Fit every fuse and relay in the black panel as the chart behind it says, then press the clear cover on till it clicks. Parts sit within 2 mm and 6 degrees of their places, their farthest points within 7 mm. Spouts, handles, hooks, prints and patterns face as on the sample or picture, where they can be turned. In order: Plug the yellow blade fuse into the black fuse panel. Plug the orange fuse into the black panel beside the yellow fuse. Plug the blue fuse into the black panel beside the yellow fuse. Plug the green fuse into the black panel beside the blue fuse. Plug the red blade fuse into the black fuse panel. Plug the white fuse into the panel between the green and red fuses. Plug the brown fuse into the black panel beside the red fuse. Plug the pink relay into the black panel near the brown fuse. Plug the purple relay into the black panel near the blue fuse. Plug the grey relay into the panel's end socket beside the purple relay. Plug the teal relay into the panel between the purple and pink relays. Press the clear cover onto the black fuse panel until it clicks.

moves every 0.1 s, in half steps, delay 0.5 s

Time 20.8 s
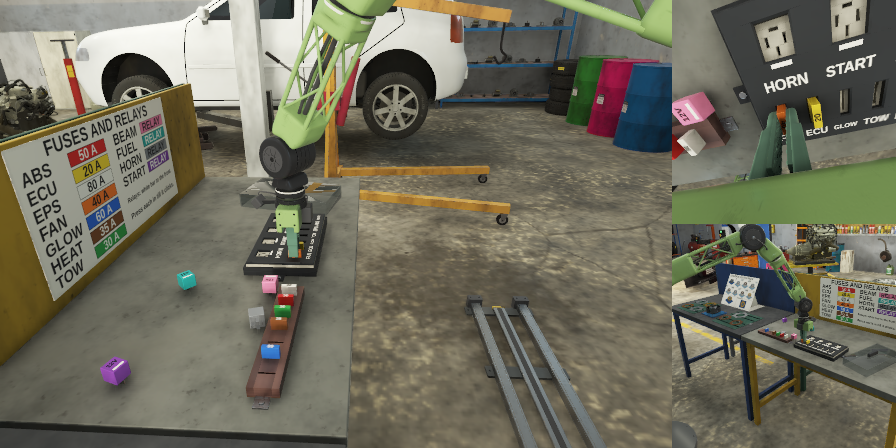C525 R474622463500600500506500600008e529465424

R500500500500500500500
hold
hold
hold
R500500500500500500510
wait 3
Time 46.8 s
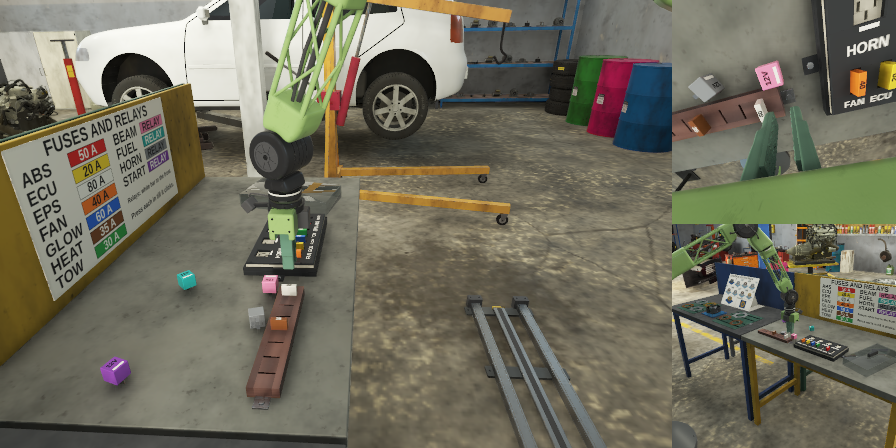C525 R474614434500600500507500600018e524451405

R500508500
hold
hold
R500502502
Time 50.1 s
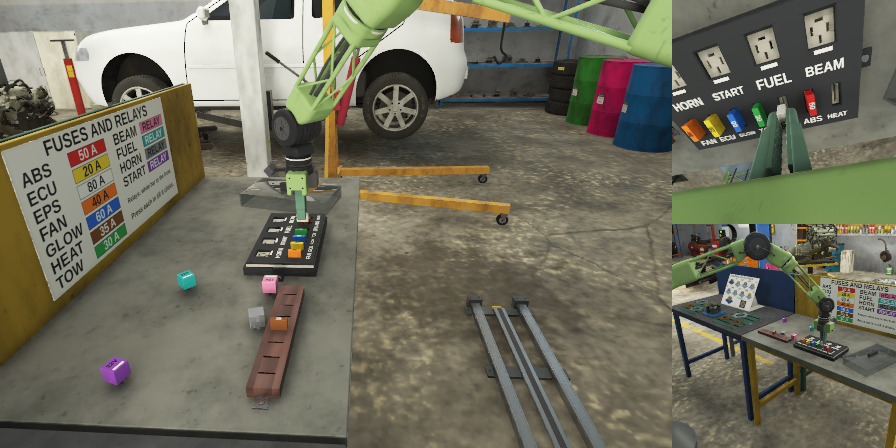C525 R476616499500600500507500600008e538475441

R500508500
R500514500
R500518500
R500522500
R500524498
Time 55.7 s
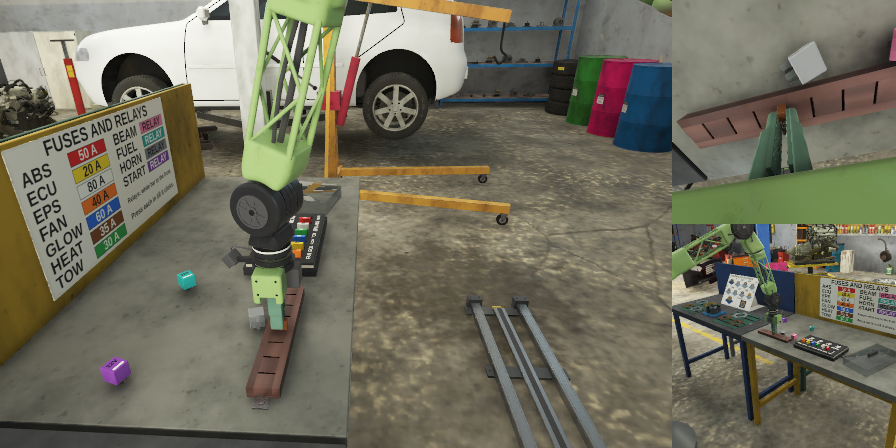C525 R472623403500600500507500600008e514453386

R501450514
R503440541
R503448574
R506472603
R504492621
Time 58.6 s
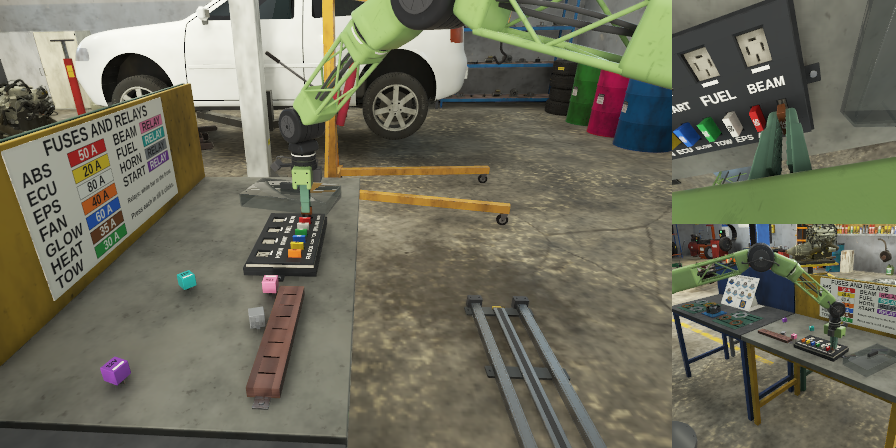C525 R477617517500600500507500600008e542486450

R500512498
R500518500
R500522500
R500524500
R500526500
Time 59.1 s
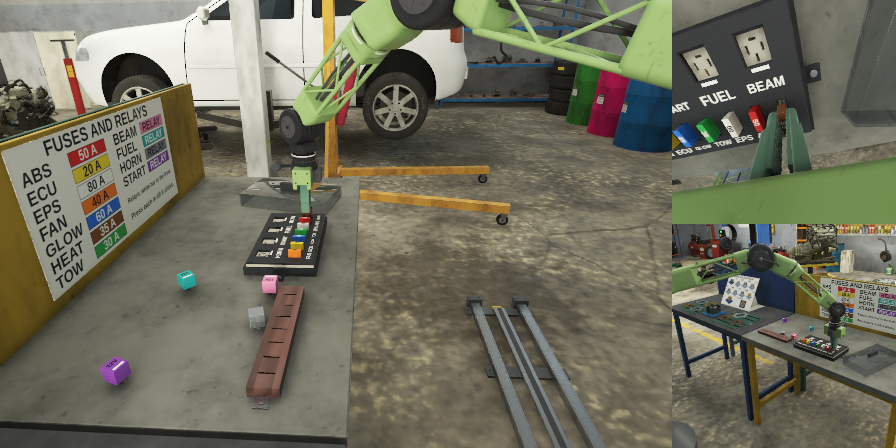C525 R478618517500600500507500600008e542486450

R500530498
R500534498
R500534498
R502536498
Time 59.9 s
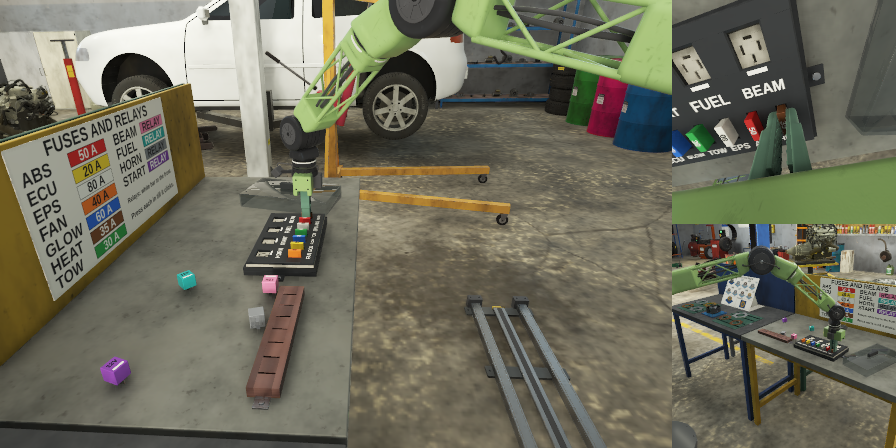C525 R478622517500600501507499600008e542489451

R502510498
R502504498
R500498498
hold
hold
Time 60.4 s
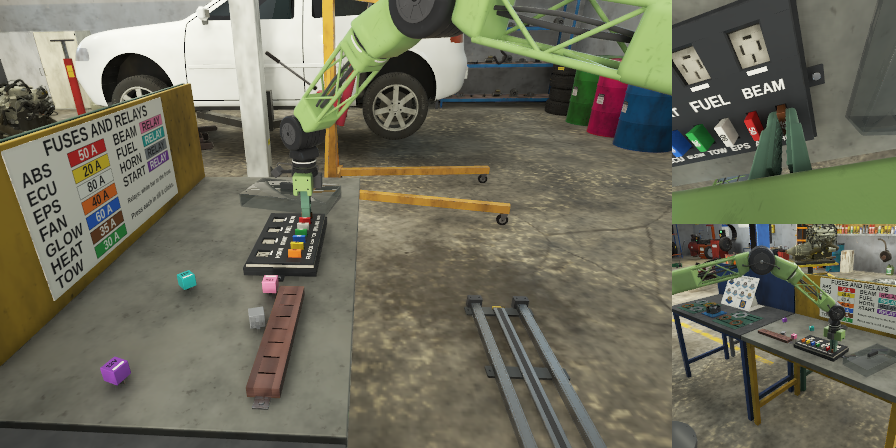C525 R478622517500600501507500600008e542489450

R500500500500500500500
hold
hold
hold
R500500500500500500510
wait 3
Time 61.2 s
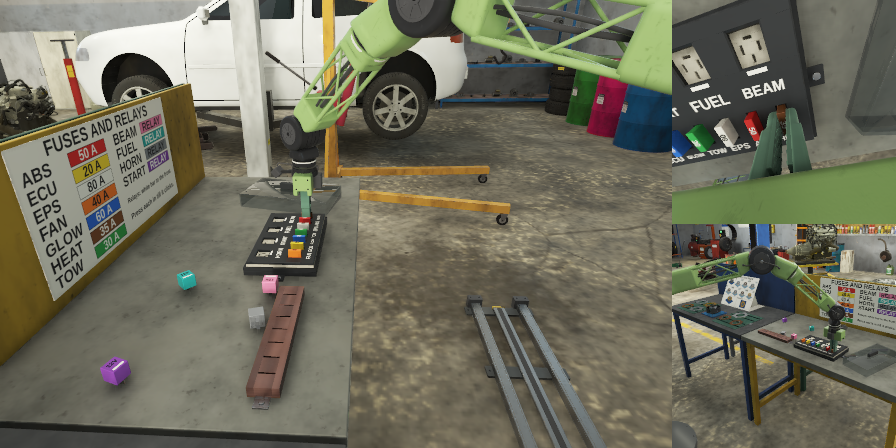C525 R478622517500600501507499600008e542489450

R500492500
R500470498498500500500
R499454484
R491454448
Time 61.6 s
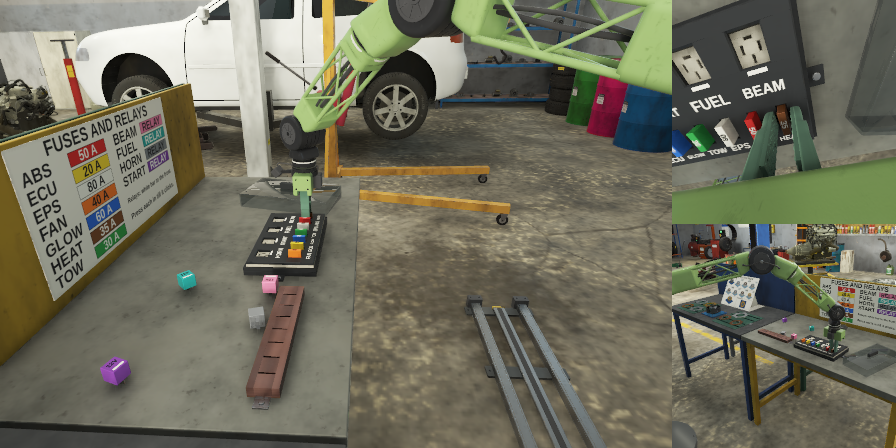C525 R478622517500600501507499600018e542489450

R482464411
R479482384
R478494376500498498528
R477500372
R475500371
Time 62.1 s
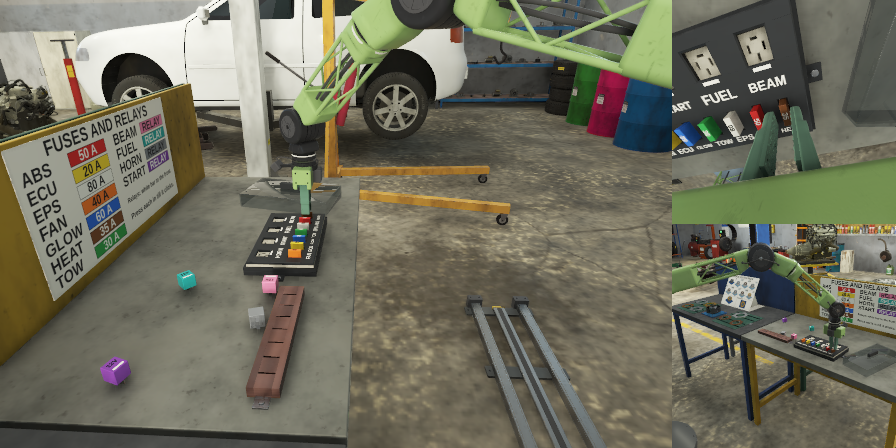C525 R478615514500600500507500600018e542480447

R477500372
R477500372
R477500372
R478502378
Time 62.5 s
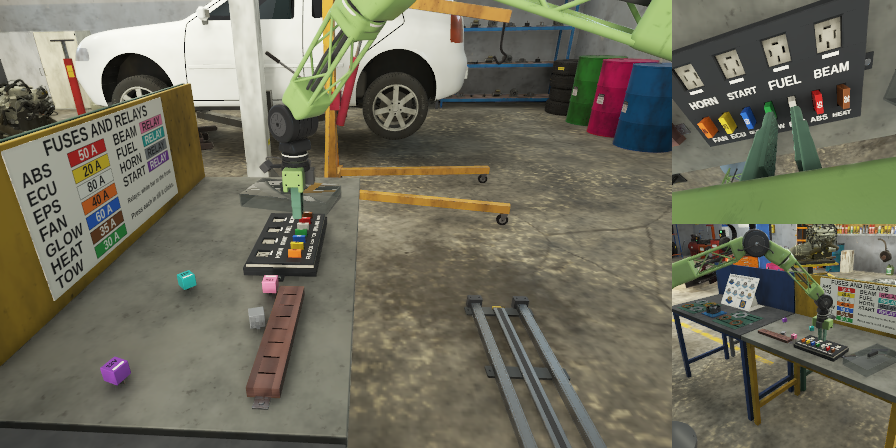C525 R473612493500600500506500600022e537469437

R479506390
R483512414498498500500
R490520445
R497520473
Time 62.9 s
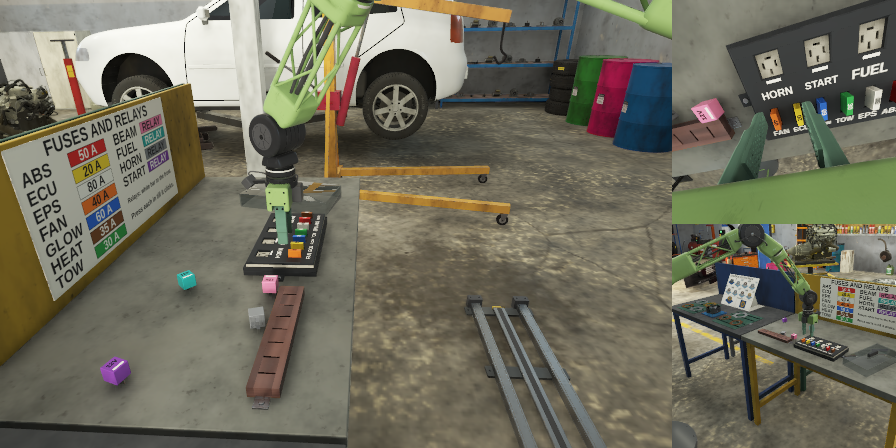C525 R468612465500600501506499600046e529460421

R498516489
R498510498
R500504500
hold
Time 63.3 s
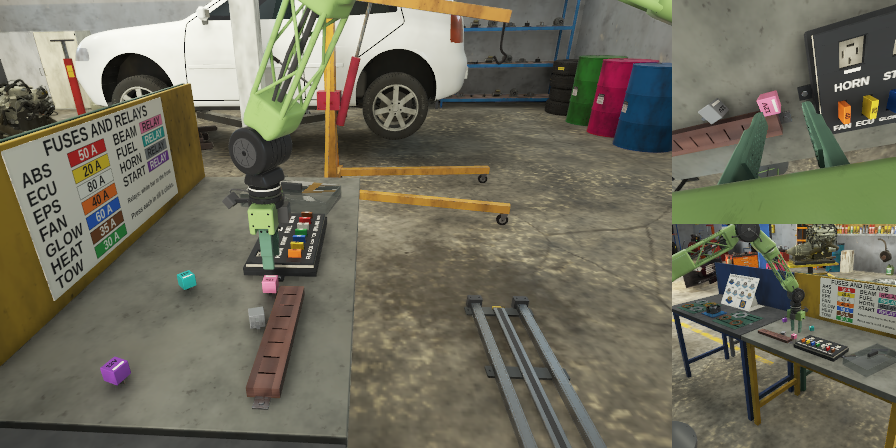C525 R464613441500600500505500600046e522456407

hold
hold
R500518500
R500534500
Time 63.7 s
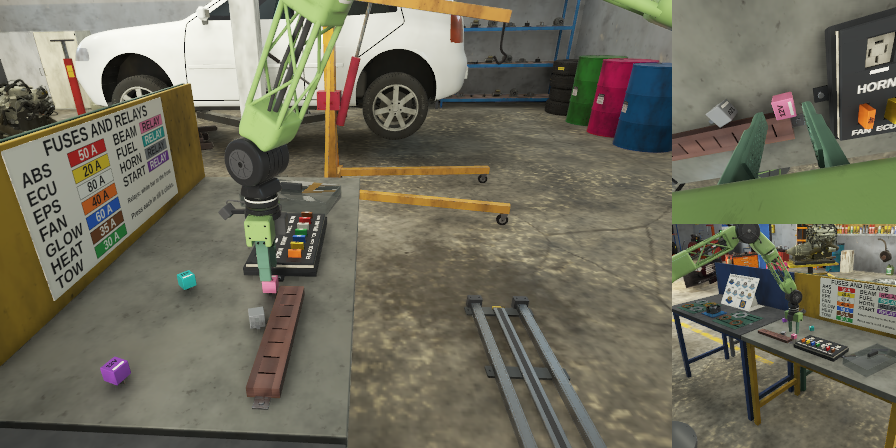C525 R463616437500600500505500600046e521458406

R500540500
R500530500
R500516500
hold
hold
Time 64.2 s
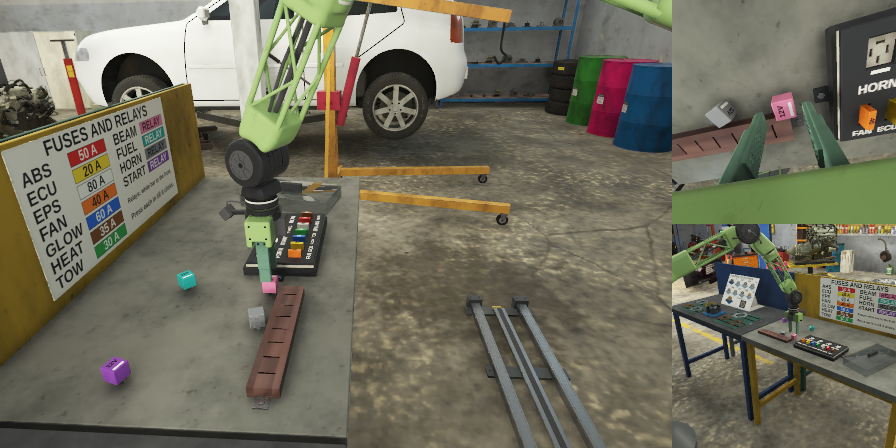C525 R463619437500600500505500600046e519461406

R500500500500500500460
R500502500500500500460
R500500500500500500460
R500498500500500500465
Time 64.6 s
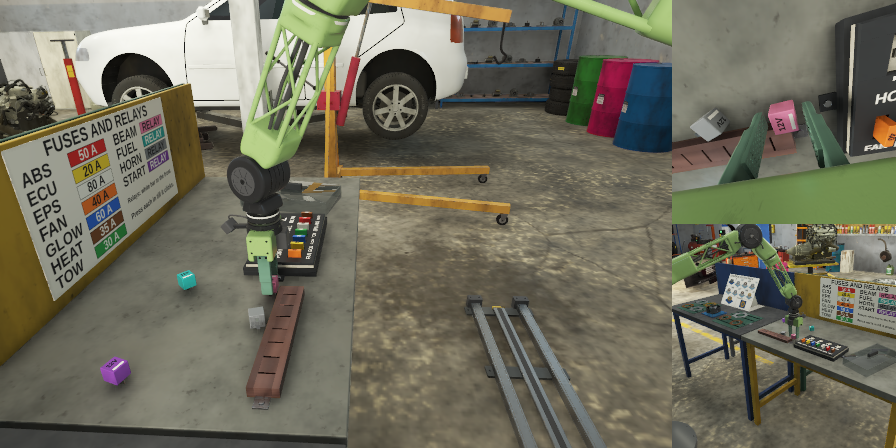C525 R463624437500600500505500600046e518464407

hold
hold
hold
hold
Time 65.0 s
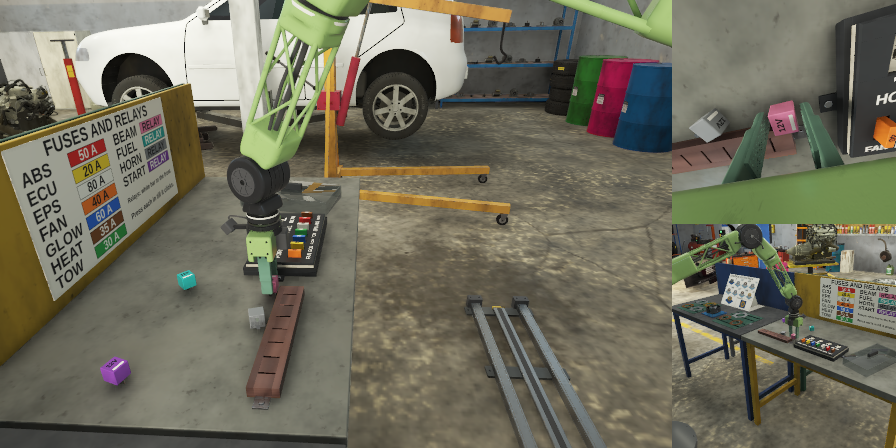C525 R463624437500600500505500600035e518464407

R500480500
R500458502500502500500
R499436516500510500500
R499430536500522500500
R495446570500542500500
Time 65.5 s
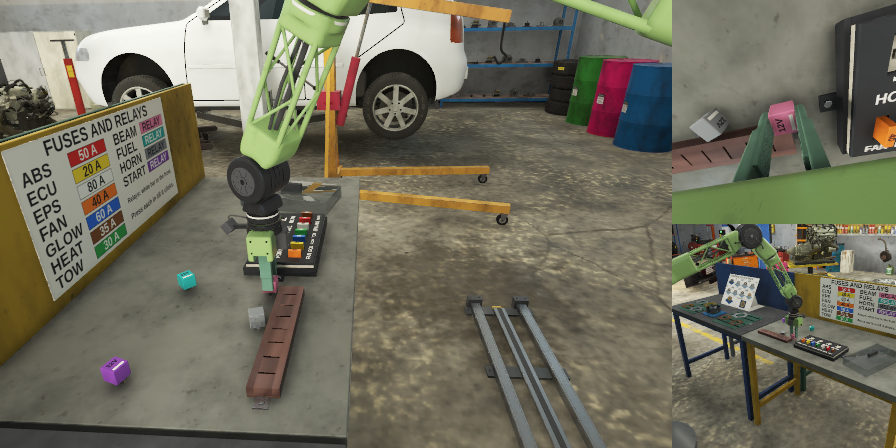C525 R463624437500600500505500600027e518464407

R494470601500558500500
R492492619500568500500
R494498623500572500500
R491500624502572500500
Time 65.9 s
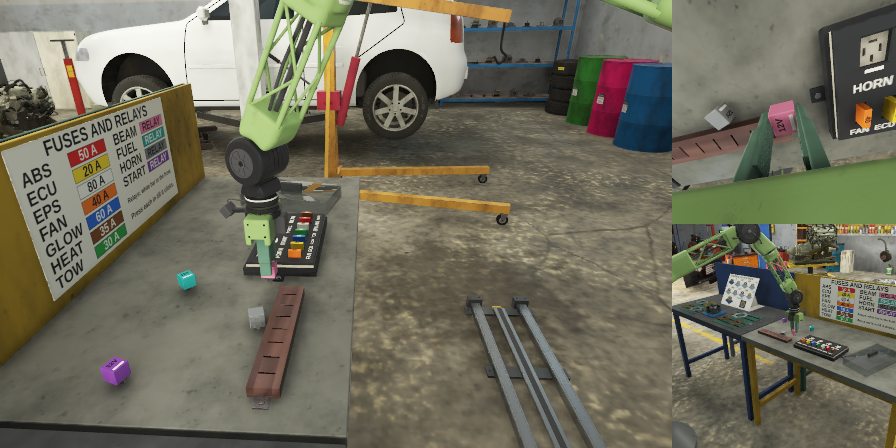C525 R463612441500600500513500599027e523455407

R489502624502570500500
R492502623502570500500
R492502623500572500500
R492502621500572500500
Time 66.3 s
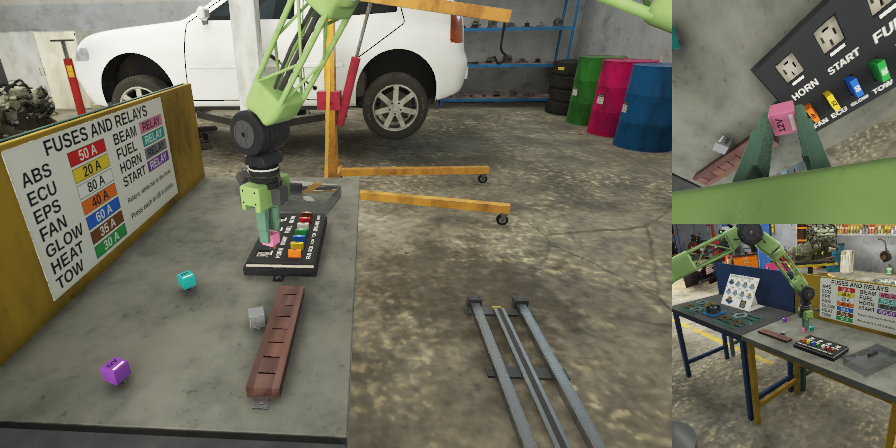C525 R462608465500600499559500581027e527461420

R493504617502568500500
R492514598502556500500
R495528574502542500500
R497534540502524500500
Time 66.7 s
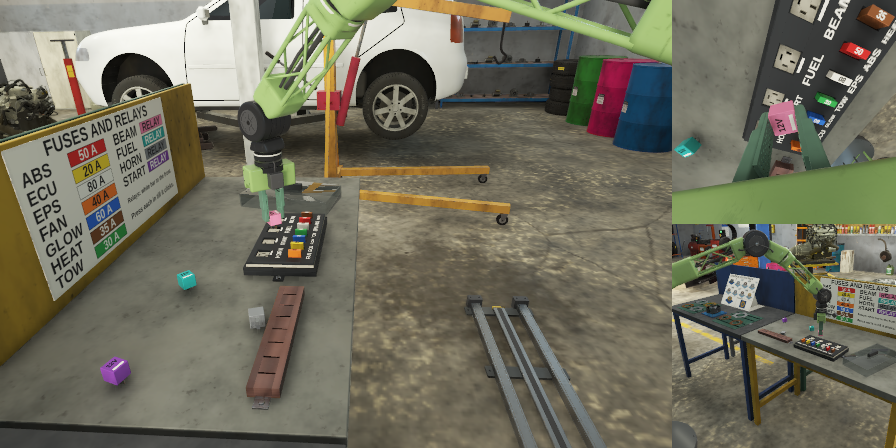C525 R460608492501600499592500539027e531476434

R497530514
R498520502502502502500
R500514498
R502502498500500500500
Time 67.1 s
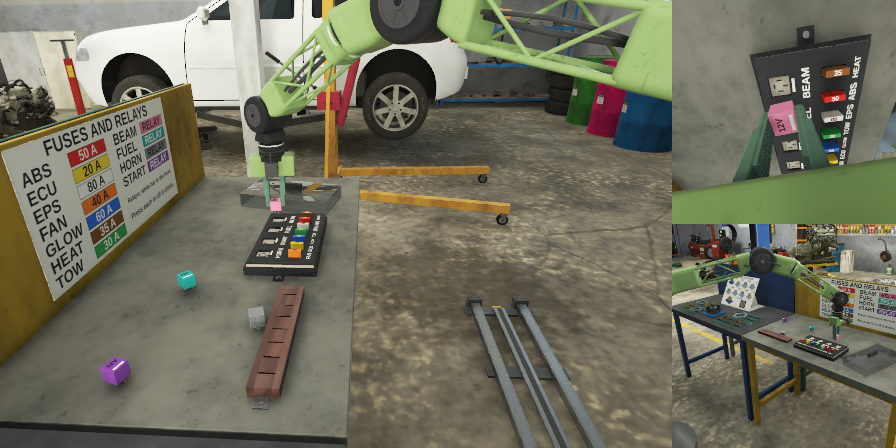C525 R458611514501600499600499497027e534495444

R500498500
hold
hold
R500506498
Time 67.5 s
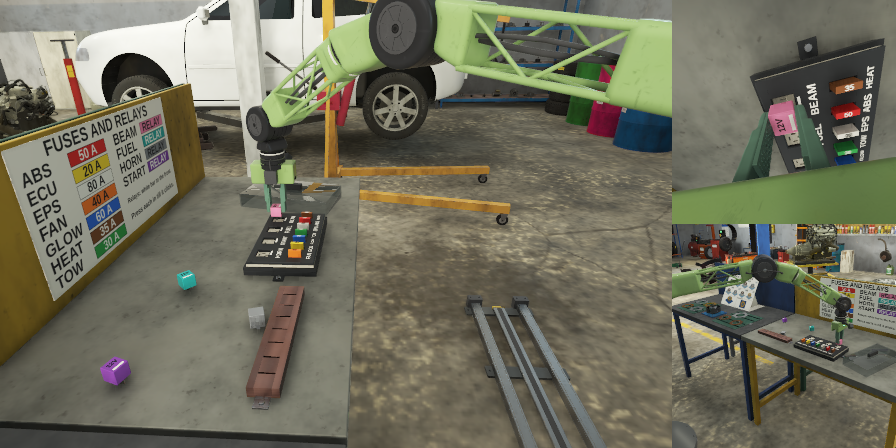C525 R458616515500600500600500493027e534500445

R500512498
R500518500
R500520500
R500522500
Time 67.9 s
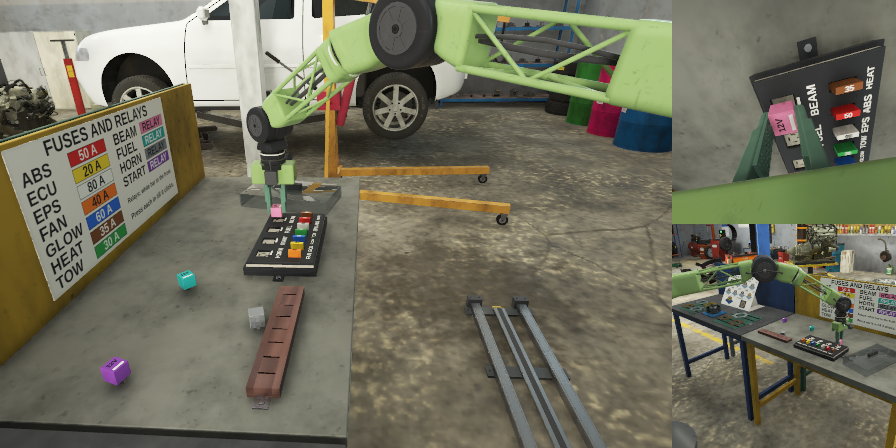C525 R458616515500600500600500493027e534500445

R500528498
R500528498
R500534498
R498540498
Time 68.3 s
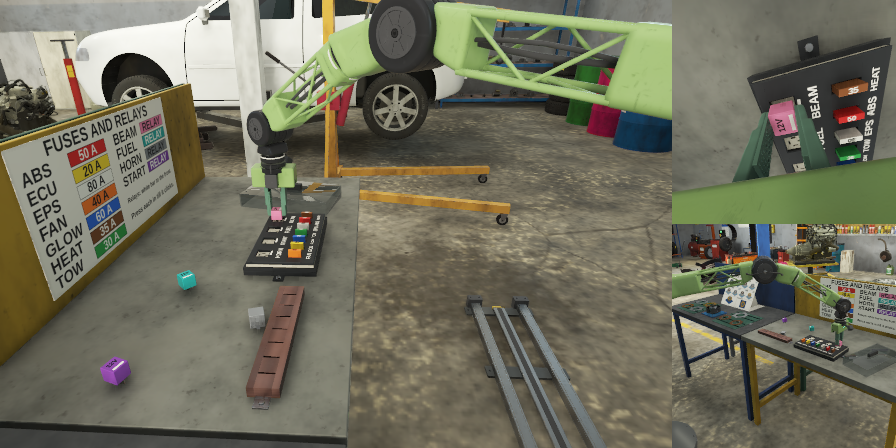C525 R458618515500600500600500493027e533502445

R498542498
R498540498
R498544498
hold
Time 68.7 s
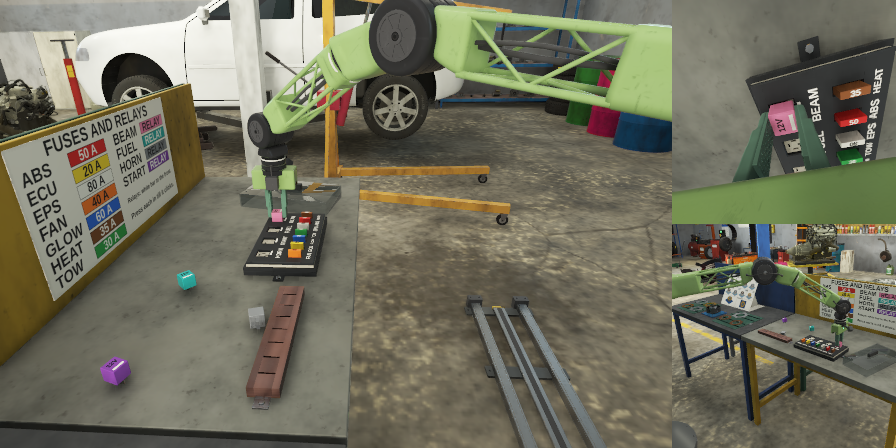C525 R458620515500600501600500493027e533503446

hold
R498534498
R498522498
R498512498
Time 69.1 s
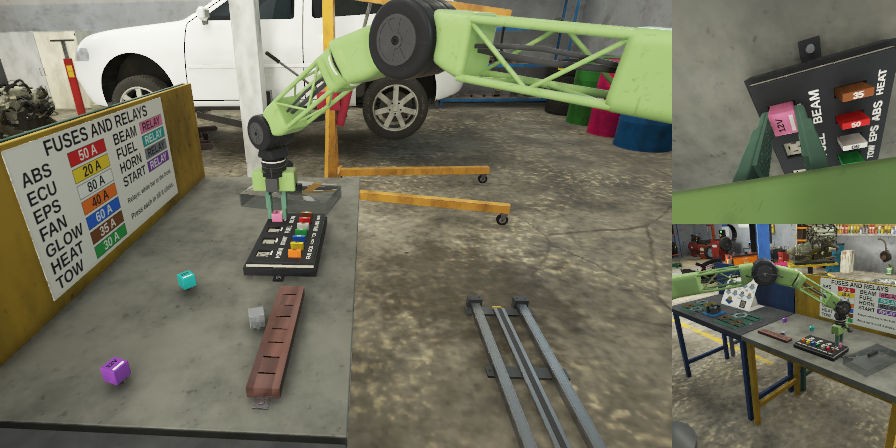C525 R458621516500600501600500493027e533505446

R498502498
R498498498
hold
hold
R500500500500500500500
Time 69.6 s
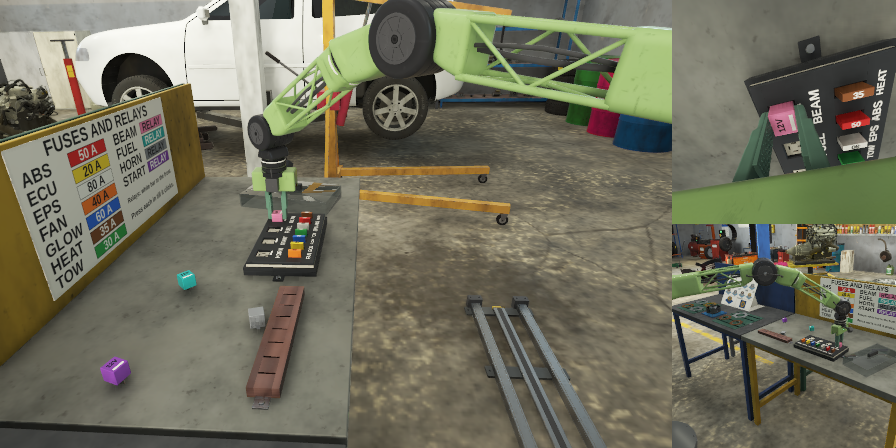C525 R458621516500600501600500493027e533504446

hold
hold
hold
R500500500500500500510
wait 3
R500492498
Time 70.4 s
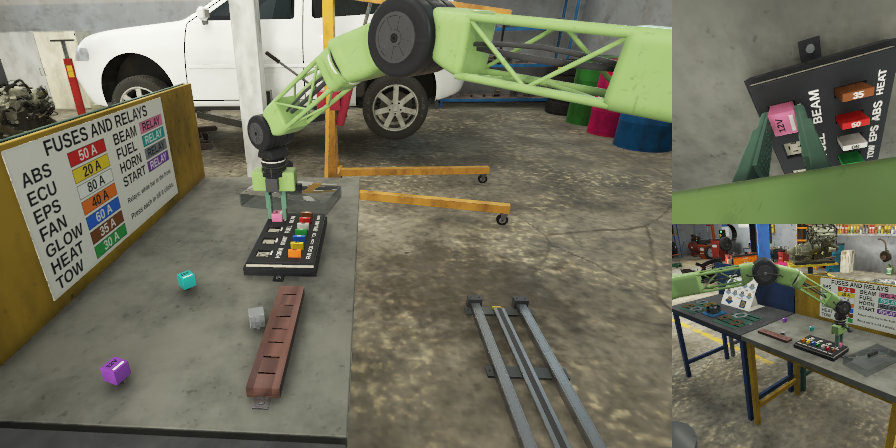C525 R458621516500600501600500493027e533504446

R498474498498500500500
R493458482498492500500
R483460450500470500500
R471468415500450500500
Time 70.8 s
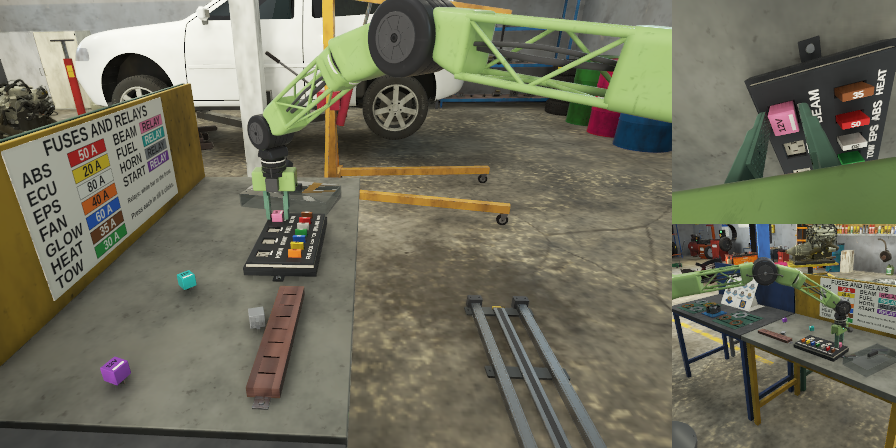C525 R458621516500600501600500493038e533504446

R463484394500438500500
R460496385500432500508
R459498381500430500500
R459500379500430500500
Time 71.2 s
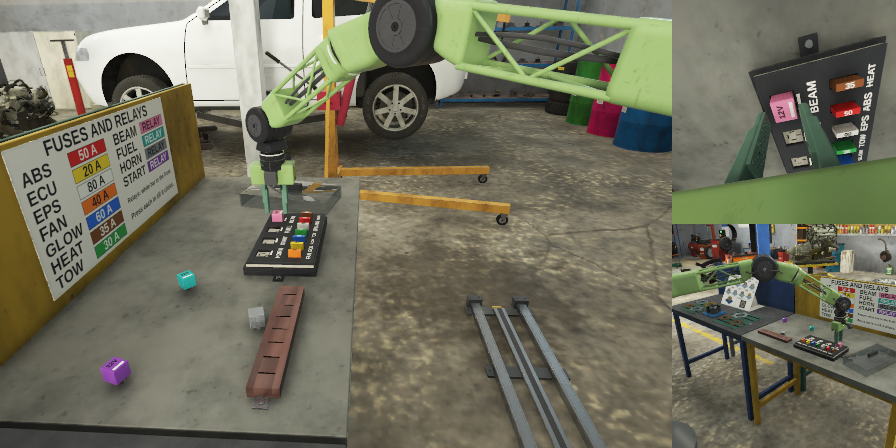C525 R457615513500600500600500498038e533499445

R459500381498432500500
R461500381498432500500
R459500383500430500500
R459500381500430500500
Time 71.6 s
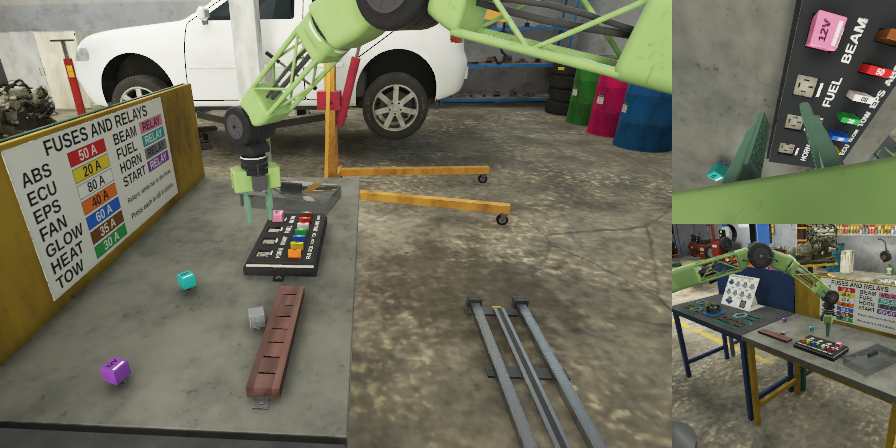C525 R449612489500600500590500544045e527485433

R459502381500430500500
R461498381500430500500
R459498381500430500500
R459500381498432500500
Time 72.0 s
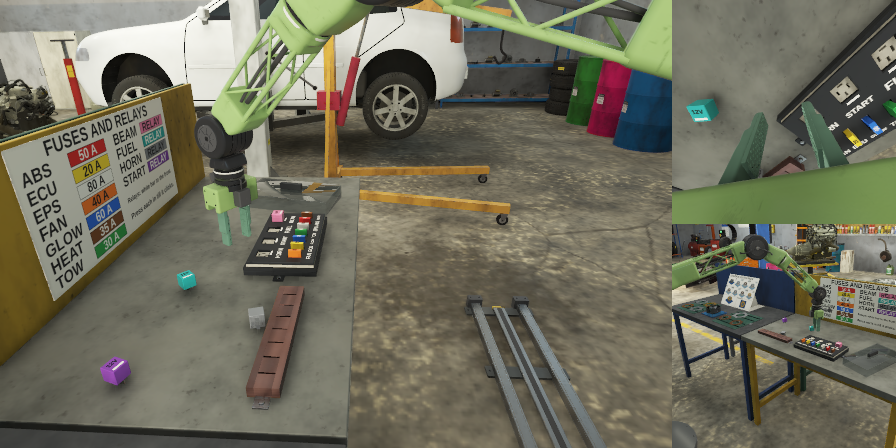C525 R440611463500600500555500583046e519477418

R461502381498432500500
R461500381500430500500
R459500381500430500500
R459502383500430500500
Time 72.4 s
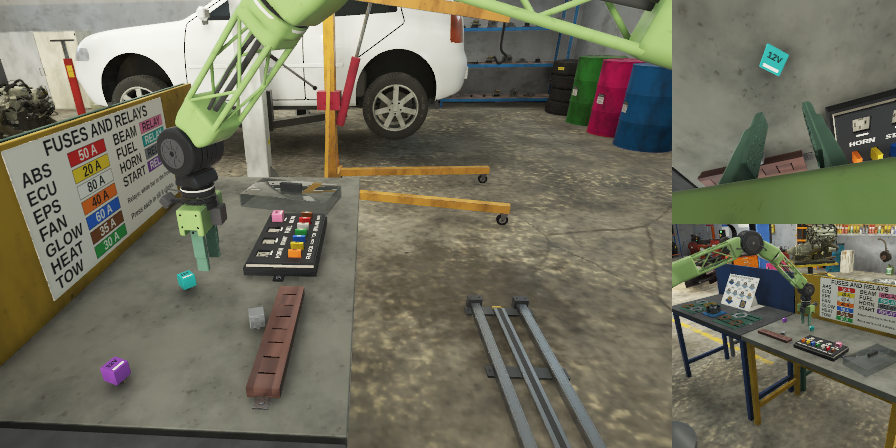C525 R430611434500600501498499600046e510472397

R460500383500430500500
R462502387500434500500
R465506402500444500500
R473514424498456500500
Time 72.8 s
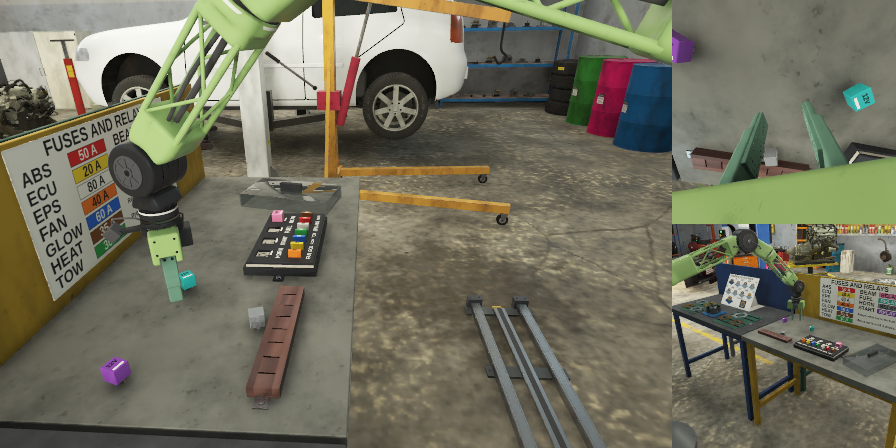C525 R423611411500600500453500589046e505471385

R484520452498472500500
R492520478500486500500
R497514493
R500508498
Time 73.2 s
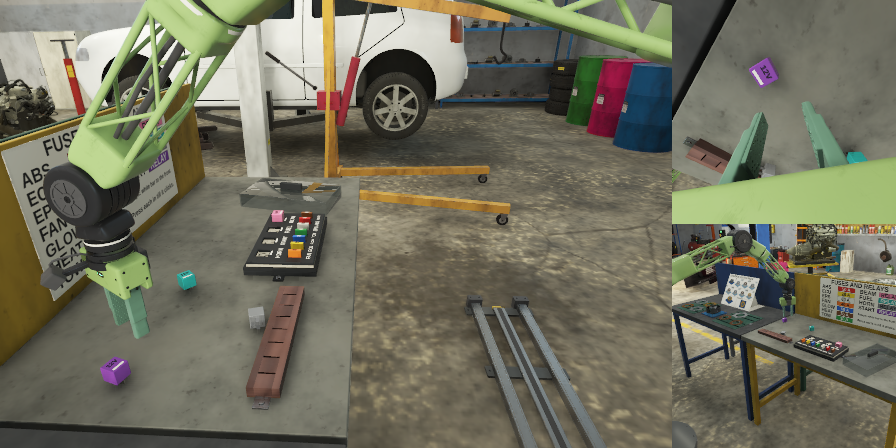C525 R413612384500600501414500551046e499473365

hold
hold
hold
R498518500
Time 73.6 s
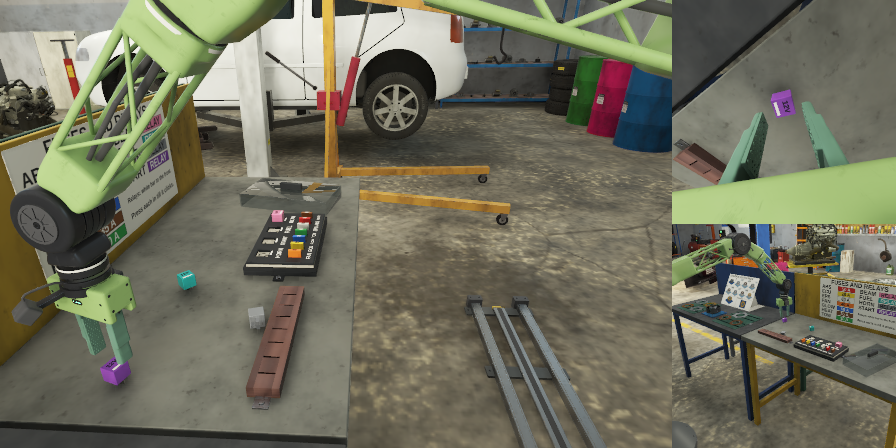C525 R411616377500600500407500538046e497477360

R498536500
R500540498
R500528498
R500514500
hold
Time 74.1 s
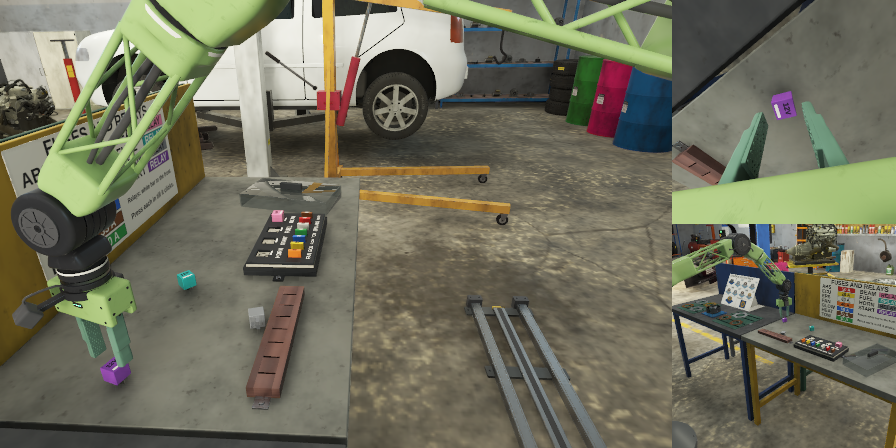C525 R411616377500600500408500538046e497477360

hold
R500500500500500502460
R500502500500500500460
R502500500500500500460
